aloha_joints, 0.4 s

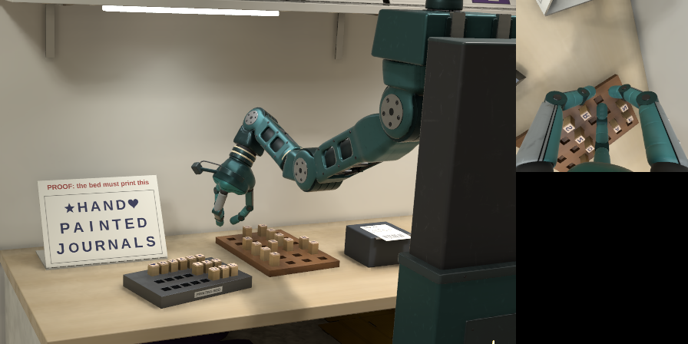R joints -3 54 54 34 -109 61, 679 95 87, 36 2 -93, 57 -80 20, 25, tips 0 -20 153, 18 10 152, -18 10 153. Torso joints 623. Base. Camera -1148 892 649, 88 -42 -22, -42 -90 5
[-0.060, 0.951, 0.943, 0.601, -1.903, 1.067, 0.17, 0.000, -0.020, 0.153, 0.018, 0.010, 0.152, -0.018, 0.010, 0.153, 0.623, 0.000, 0.000, 0.000]

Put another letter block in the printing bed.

[0.062, 0.946, 0.899, 0.728, -1.564, 1.640, 0.17, 0.000, -0.021, 0.153, 0.018, 0.010, 0.152, -0.018, 0.010, 0.152, 0.623, 0.000, 0.000, 0.000]
